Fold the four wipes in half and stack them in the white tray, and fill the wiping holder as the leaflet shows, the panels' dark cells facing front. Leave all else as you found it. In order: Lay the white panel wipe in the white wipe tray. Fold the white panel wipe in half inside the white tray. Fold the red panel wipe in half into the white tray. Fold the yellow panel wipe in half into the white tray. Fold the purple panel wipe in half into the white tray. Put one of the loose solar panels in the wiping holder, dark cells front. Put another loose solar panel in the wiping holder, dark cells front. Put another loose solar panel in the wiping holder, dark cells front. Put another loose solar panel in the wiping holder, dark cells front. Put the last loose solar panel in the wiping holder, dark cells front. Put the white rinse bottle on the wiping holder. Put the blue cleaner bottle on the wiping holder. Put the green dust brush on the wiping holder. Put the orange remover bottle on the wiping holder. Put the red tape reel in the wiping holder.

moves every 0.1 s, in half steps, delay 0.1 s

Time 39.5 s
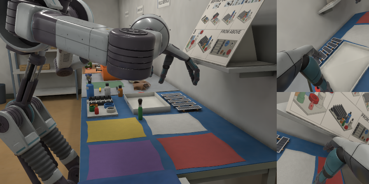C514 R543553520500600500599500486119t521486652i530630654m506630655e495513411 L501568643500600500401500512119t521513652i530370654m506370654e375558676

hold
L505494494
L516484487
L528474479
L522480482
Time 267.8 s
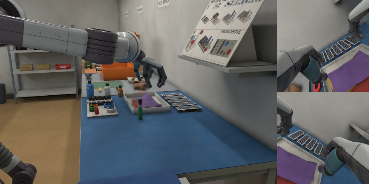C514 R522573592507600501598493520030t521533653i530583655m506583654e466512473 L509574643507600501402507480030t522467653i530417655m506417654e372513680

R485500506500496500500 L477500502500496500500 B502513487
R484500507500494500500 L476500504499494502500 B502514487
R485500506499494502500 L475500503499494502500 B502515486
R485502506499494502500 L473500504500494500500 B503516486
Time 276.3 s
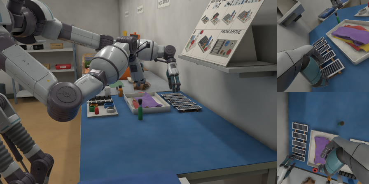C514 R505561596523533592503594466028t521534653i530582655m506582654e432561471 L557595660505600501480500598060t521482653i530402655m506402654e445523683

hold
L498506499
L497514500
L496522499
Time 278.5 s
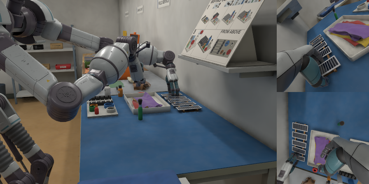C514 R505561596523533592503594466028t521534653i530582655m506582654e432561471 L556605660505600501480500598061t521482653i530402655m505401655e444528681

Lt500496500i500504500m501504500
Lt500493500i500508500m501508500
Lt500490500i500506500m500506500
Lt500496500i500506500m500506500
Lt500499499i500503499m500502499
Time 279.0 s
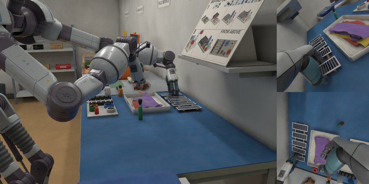C514 R505561596523533592503594466028t521534653i530582655m506582654e432561471 L556605660505600501480500598049t521477653i530407655m506407655e444528681

Lt500492498i500507498m500504498
Lt501484497i500510498m500505498
Lt501482497i499510498
Lt501487498i499509499m500506499
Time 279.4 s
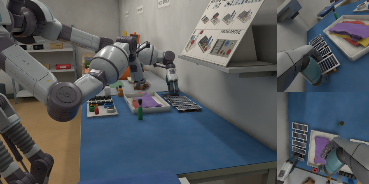C514 R505561596523533592503594466028t521534653i530582655m506582654e432561471 L556605660505600501480500598030t522465651i530418653m506412653e444528681

Lt501492499i500507499m500506499
Lt500497500i500502500m500503500
Lt500504501i500497501m500499501
Lt499508502i500494502m500497502
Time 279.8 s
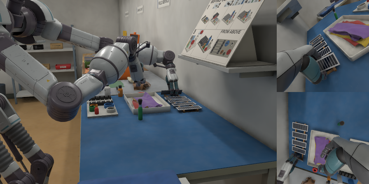C514 R505561596523533592503594466028t521534653i530582655m506582654e432561471 L556605660505600502480499598022t522462651i529422653m506417653e444527681

Lt500503501m500498501
Lt499507501i500494501m500497500
Lt500506501m500498500
L500498500t500506501
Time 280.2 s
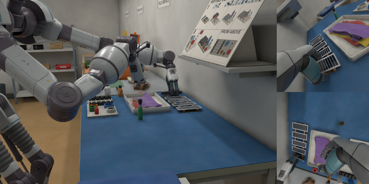C514 R505561596523533592503594466028t521534653i530582655m506582654e432561471 L556605660505600502480500598036t521470653i530414654m506413654e444528681

Lt500502500
L500498500
L500500500t500499500
hold
L500500500
L500498500500502500500
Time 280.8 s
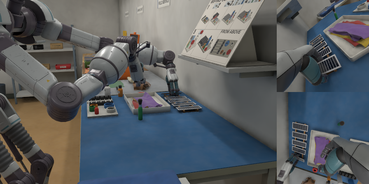C514 R505561596523533592503594466028t521534653i530582655m506582654e432561471 L556605660505600501480500598038t521472653i530413655m506413654e444527681

L499494502500504500500
L500492503500504500500
L500492503500504500500
L499492502500504500500
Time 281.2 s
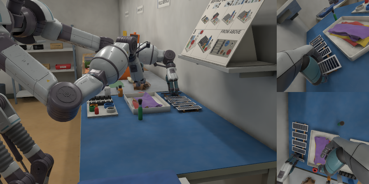C514 R505561596523533592503594466028t521534653i530582655m506582654e432561471 L556603661505600501483500598038t521471653i530413655m506413654e444527681

L499492502500504500500
L500490503500506500500
L500490503
L500492503500504500500
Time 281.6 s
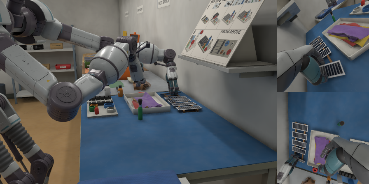C514 R505561596523533592503594466028t521534653i530582655m506582654e432561471 L556602661505600501486500599038t521471653i530413655m506413654e445526681

L499492504499504502500
L499492504499506502500
L501492506
L499492504500504500500
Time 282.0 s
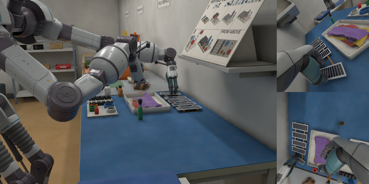C514 R505561596523533592503594466028t521534653i530582655m506582654e432561471 L556600662505600500490500599038t521471653i529413655m506413654e446525680

L499492504
L499492504
L499494504
L499494504
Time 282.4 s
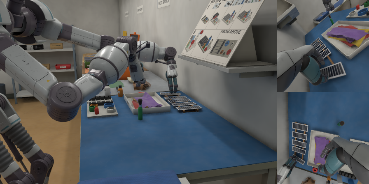C514 R505561596523533592503594466028t521534653i530582655m506582654e432561471 L555598663505600500491500600038t521471653i529413655m506413654e447525680

L499494504
L500494503
hold
hold
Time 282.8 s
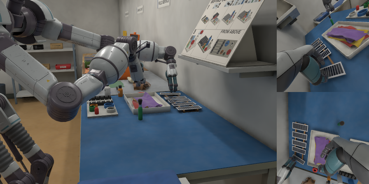C514 R505561596523533592503594466028t521534653i530582655m506582654e432561471 L555597664505600500491500600038t521471653i529413655m506413654e446524680

hold
L499500502500502500500t500503500i500497500m500497500
L500500503500504500500t500506500i500493500m500494500
L500502503500508503500t500509500i500491500m500491500
L500504500500510503500t500508500i500492500m500492500
